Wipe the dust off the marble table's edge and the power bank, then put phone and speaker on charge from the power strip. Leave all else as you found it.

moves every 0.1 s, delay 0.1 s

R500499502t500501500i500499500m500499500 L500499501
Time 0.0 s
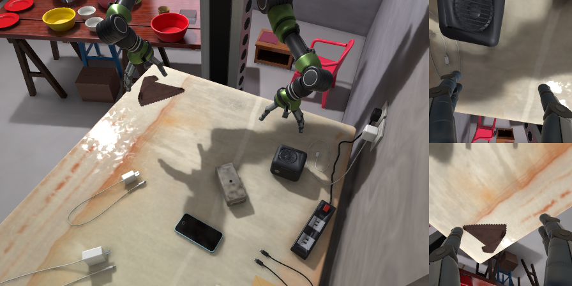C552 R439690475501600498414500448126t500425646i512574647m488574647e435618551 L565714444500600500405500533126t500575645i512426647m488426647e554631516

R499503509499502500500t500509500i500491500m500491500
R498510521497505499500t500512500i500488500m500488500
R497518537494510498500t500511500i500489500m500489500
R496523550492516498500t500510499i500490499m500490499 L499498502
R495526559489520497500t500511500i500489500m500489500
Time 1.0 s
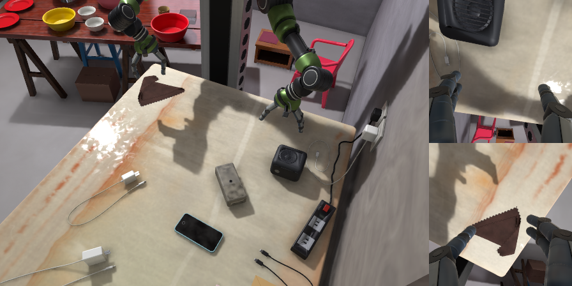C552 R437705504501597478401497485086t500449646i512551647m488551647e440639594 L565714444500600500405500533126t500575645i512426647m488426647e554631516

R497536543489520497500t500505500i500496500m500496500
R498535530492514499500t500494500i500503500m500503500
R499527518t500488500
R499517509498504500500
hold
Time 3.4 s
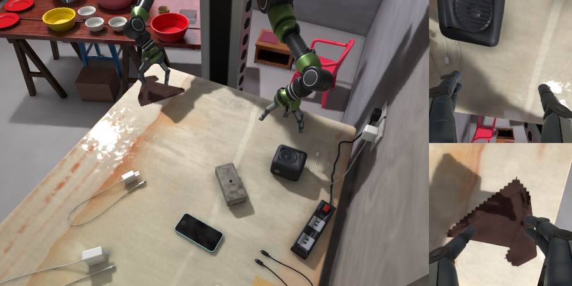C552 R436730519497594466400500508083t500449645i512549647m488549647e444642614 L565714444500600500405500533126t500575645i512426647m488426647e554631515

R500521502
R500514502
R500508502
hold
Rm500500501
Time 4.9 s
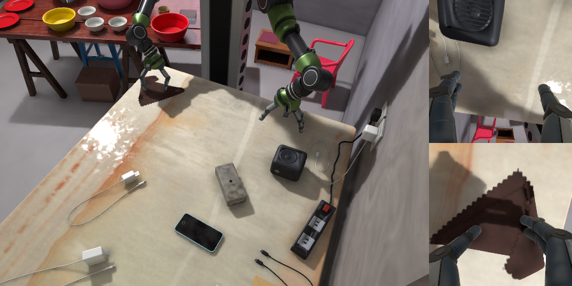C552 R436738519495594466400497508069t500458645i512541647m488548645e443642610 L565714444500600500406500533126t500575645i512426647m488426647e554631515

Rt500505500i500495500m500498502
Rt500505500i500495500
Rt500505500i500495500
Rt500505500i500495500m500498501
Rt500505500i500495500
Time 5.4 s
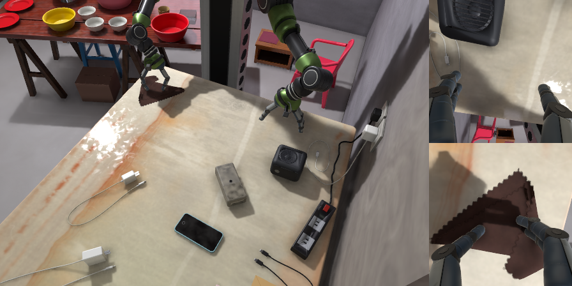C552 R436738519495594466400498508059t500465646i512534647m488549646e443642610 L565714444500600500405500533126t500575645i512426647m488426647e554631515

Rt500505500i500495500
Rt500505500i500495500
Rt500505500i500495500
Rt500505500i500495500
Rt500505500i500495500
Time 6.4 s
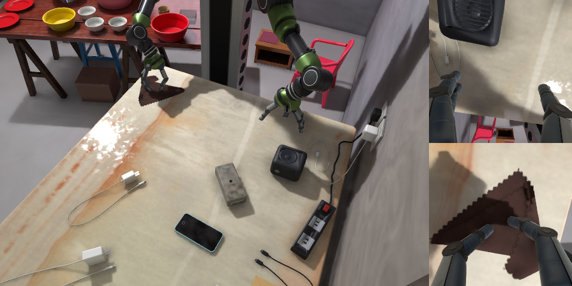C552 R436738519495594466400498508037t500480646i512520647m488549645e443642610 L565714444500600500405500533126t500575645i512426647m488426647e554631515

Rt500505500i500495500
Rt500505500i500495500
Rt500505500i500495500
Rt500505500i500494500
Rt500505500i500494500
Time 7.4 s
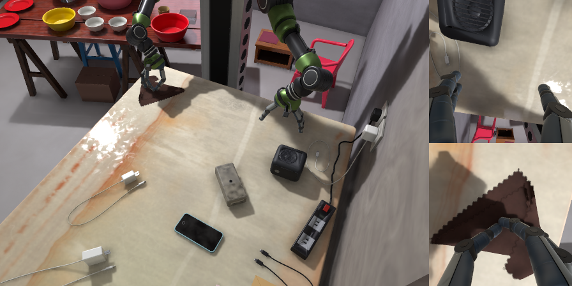C552 R436738519495594466400498508016t500494646i512505647m488549645e443642610 L565714444500600500405500533126t500575645i512426647m488426647e554631515

Rt500511494i500490495m500487501
Rt500521487i500482490m500477499
Rt500527482i500477487m500470498
Rt500522485i500477487
Rt500494504i500498500m500500502
Rt500500501i500491497m500499502
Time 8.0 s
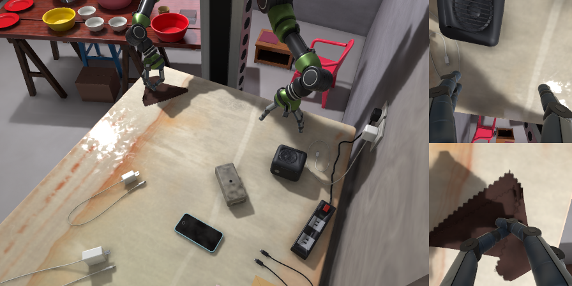C552 R436738519495594466400498508000t500509638i512499644m488528643e443642610 L565714444500600500406500533126t500575645i512426647m488426647e554631515

Rt500489508i500503503m500505504
Rt500499501i500498499m500495502
Rt500509494i500489493m500486498
R499500501500500500500t500517487i500483489m500479495
Rt500516488
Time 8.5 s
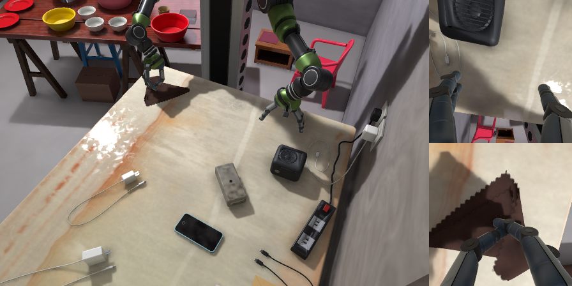C552 R436738519496594466400499508000t500507640i512496644m488524644e443642610 L565714444500600500405500533126t500575645i512426647m488426647e554631515

Rt500514490
Ri500483490
Rt500514491
R502498501t500512492i500484491m500492498
R507491501t500494502i500501499m500503502
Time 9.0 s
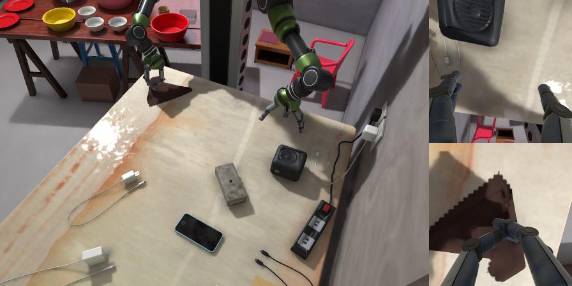C552 R436738519496594466400498508000t500510638i512496644m488514642e443642610 L565714444500600500405500533126t500575645i512426647m488426647e554631515

R514485500500500502500t500461509i500533505m500522505
R523485499500500503500t500442507i500549503m500532504
R529490498500500504500i500548505m500531502
R523495499
Rt500486498i500517498
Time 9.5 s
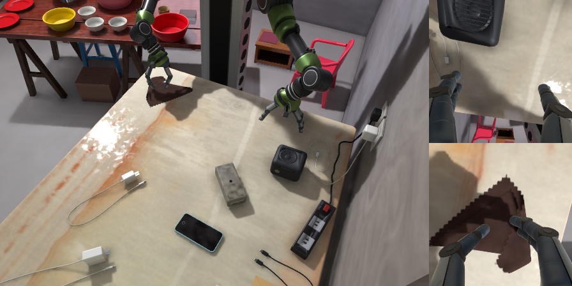C552 R442734518493594467400496508057t500463647i512533648m488541648e444642614 L565714444500600500405500533126t500575645i512426647m488426647e554631515

R505498500
hold
hold
R500500501
hold
hold
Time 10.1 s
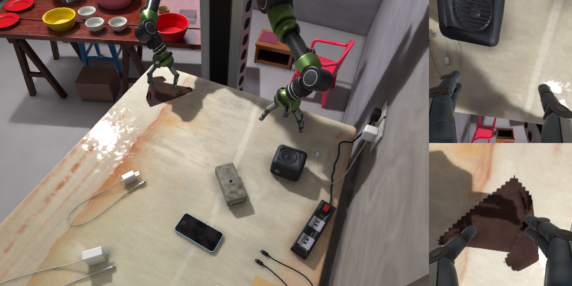C552 R445733518492594466400494508084t500449645i512550647m488550647e444642615 L565714444500600500405500533126t500575645i512426647m488426647e554631515

hold
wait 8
R499506500
R499512499
R498516499
R498517499
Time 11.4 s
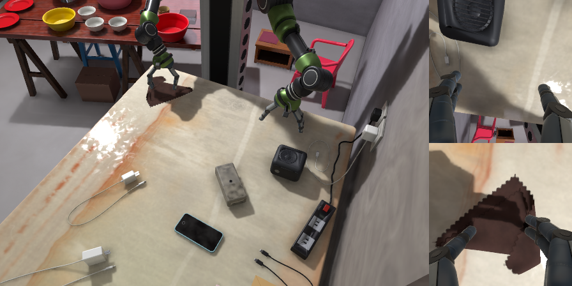C552 R445736517492594466400495508084t500449645i512550647m488550647e444642613 L565714444500600500405500533126t500575645i512426647m488426647e554631515

R499512500
hold
hold
hold
hold
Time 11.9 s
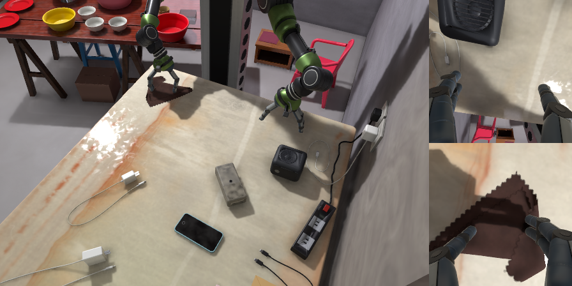C552 R445738517491594466401493508084t500449645i512550647m488551646e444642611 L565714444500600500405500533126t500575645i512426647m488426647e554631515

Rt500506500i500495500m500494500
R499505502
Ri500495500m500494501
Rt500506500i500495500m500493501
Rt500506500i500495500
Rt500506500i500495500
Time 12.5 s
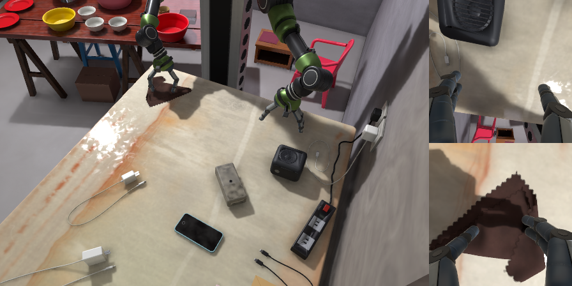C552 R445738517491594466401494509076t500454645i512544647m488550645e444642611 L565714444500600500405500533126t500575645i512426647m488426647e554631515

Rt500506501i500495500m500493501
Rt500505501i500495500
Rt500505500i500495500
Rt500505500i500495500m500498501
Rt500505500i500495500
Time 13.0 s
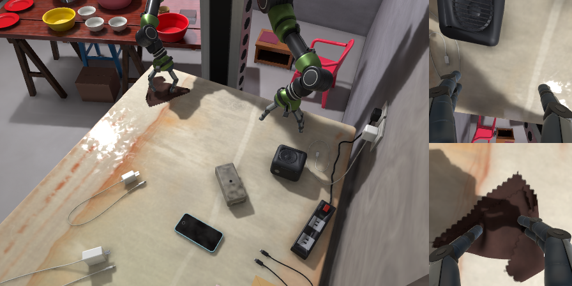C552 R445738517491594466401494509066t500460645i512537647m488549645e444642611 L565714444500600500405500533126t500575645i512426647m488426647e554631515

Rt500505500i500495500
Rt500505500i500495500
Rt500505500i500495500
Rt500505500i500495500
Rt500504500i500495500
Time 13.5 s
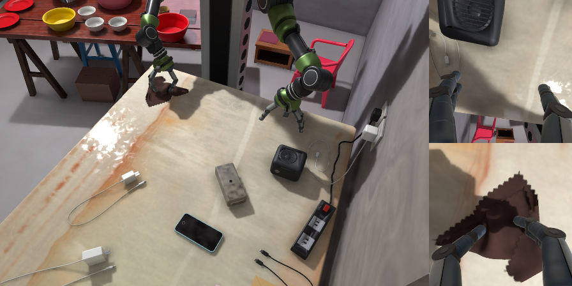C552 R445738517491594466401493509056t500467645i512530647m488550645e444642611 L565714444500600500405500533126t500575645i512426647m488426647e554631515

Rt500505500i500495500
Ri500495500
Rt500504500i500495500
Rt500504500i500495500
Rt500504500i500495500
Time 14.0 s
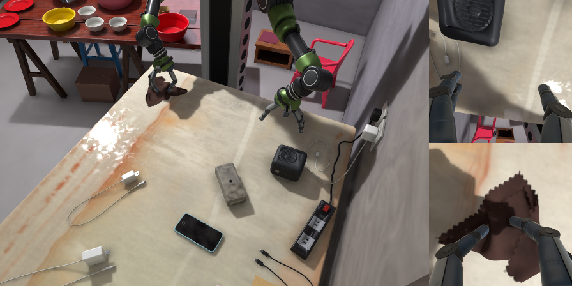C552 R445738517491594466401493509047t500472645i512523647m488550645e444642611 L565714444500600500405500533126t500575645i512426647m488426647e554631515

Rt500504500i500495500
Rt500504500i500495500
Rt500504500i500495500
Rt500504500i500495500
Rt500504500i500495500
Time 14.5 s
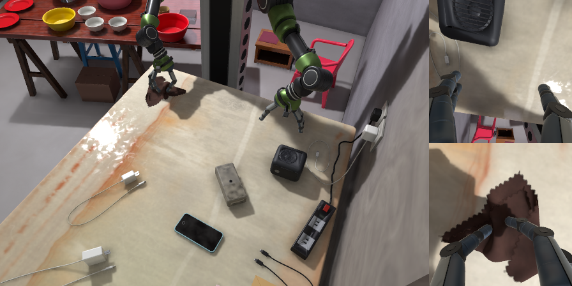C552 R445738517491594466401493508038t500478645i512515647m488550645e444642611 L565714444500600500405500533126t500575645i512426647m488426647e554631515

Rt500504501i500495500
Rt500504501i500495500
Rt500504500i500495500
Rt500505500i500495500
Rt500505500i500494500
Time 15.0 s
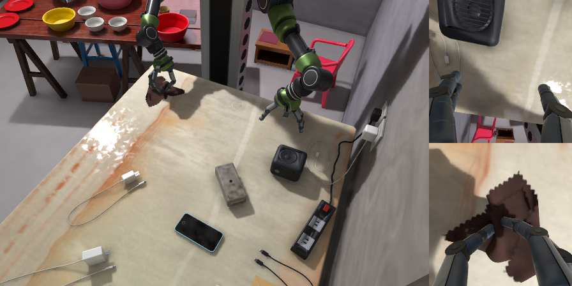C552 R445738517491594466401493508029t500483645i512509647m488550645e444642611 L565714444500600500405500533126t500575645i512426647m488426647e554631515

Rt500505500i500494499
Rt500505500i500493499
Rt500506500i500493499
Rt500507497i500493497m500493501
Rt500518491i500483491m500482500
Rt500527484i500475486m500473498
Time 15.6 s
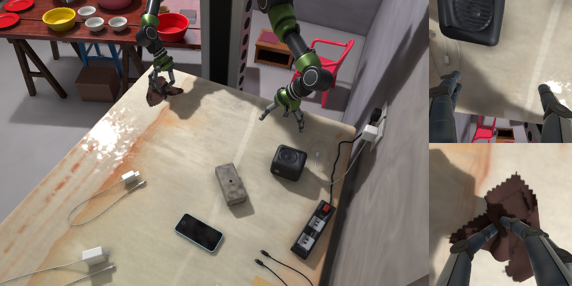C552 R445738517491594466401493508024t500488646i512507649m488550645e444642611 L565714444500600500405500533126t500575645i512426647m488426647e554631515

Rt500528483i500473485m500471498
hold
Rt500526485i500471485m500484499
Rt500526485i500470485
Rt500527485m500492500
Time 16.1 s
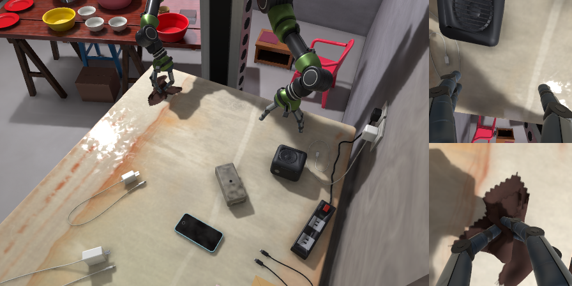C552 R445738517491594466401493508006t500493644i512508648m488525643e444642611 L565714444500600500406500533126t500575645i512426647m488426647e554631515

Ri500469484
Rt500526484m500493499
Rm500492499
Rt500526483
Rt500526484m500493500
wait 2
Rt500527483
hold
R501492503 L491497504497501500500
R501475503 L478493507493502501500
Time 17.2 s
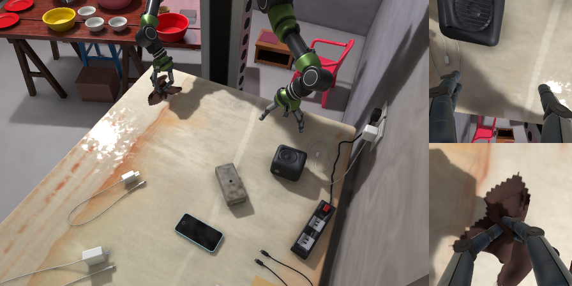C552 R445739517491594466401493508004t500495644i512510649m488523643e444642611 L565714444500600500405500533126t500575645i512426647m488426647e554631515

R500454503499501498500m500493499 L462489513487504501500
R499437503498503497500t500527483 L450485517480506502500
R499427505497506495500 L443483520475508503500
R499423506496510493500 L439482522470510503500
R500422507494515490500 L438481521468510503500
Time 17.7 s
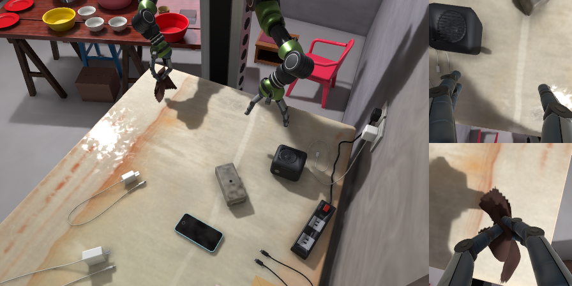C552 R445719517493593465401497512002t500496644i512510650m488520643e445641619 L549709448497598478408506539126t500575645i512426647m488426647e546638533

R500422508492519487500t500527483 L438482521467510504500
R501422510490522485500 L439482520469510504500
R501422510489523484500t500527483 L440483520471509504500
R501430510491519486500 L447484518476508503500
R501441508493514489500 L457487515482506502500
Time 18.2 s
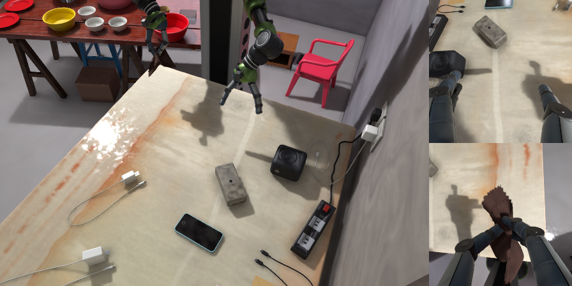C552 R445688520499589455409517537001t500496644i512510650m488520643e449639634 L524702455487580442413519545126t500575645i512426647m488426647e538641562

R501459505496509493500m500495499 L471491510489504502500
R501476502t500527483 L484496505494502501500
hold
R500496500499501499500m500494498
Rt500527482 L499500501
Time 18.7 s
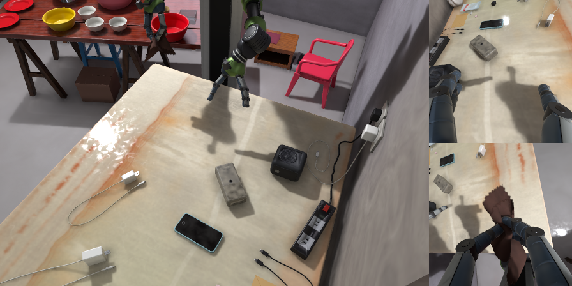C552 R445675521501587451414526545001t500497644i512510650m488520644e451638640 L515699458484572433415524546126t500575645i512426647m488426647e539640572

hold
hold
B501502500
B505507501
B510515503
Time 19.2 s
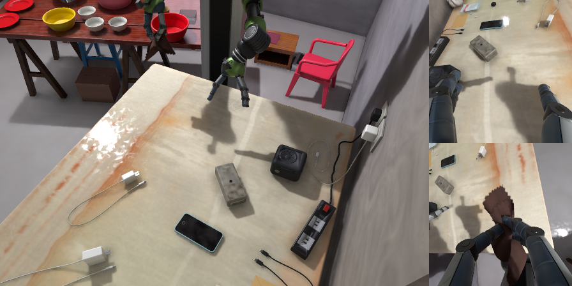C552 R445675521501587450415527545001t500497644i512510650m488520644e451637640 L515699458484572432415524546126t500575645i512426647m488426647e539640572

B516524505
B522533506
B527540507
B530546509
B532551510
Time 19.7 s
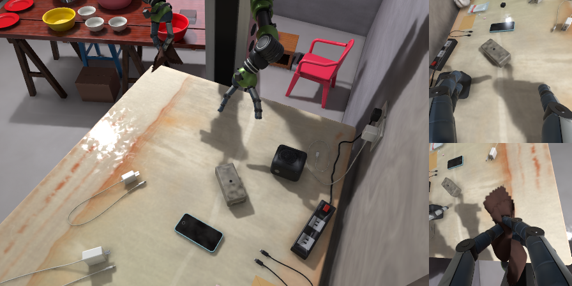C552 R456675502502587450414526543001t500497644i512510650m488520644e458637623 L526699440485572432414524544126t500575645i512426647m488426647e547640557

B535554510
B536555510
B536556510
B536556510
B535553510
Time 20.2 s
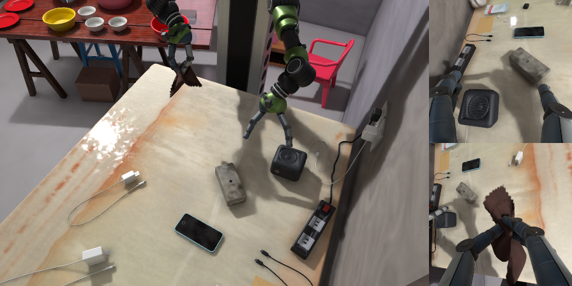C552 R476675468504587451412526540001t500497644i512510650m488520644e473637590 L549699409488572432412524541126t500575645i512426647m488426647e564640528

B532549509
B529544508
B525538507
B521531506
B515523505
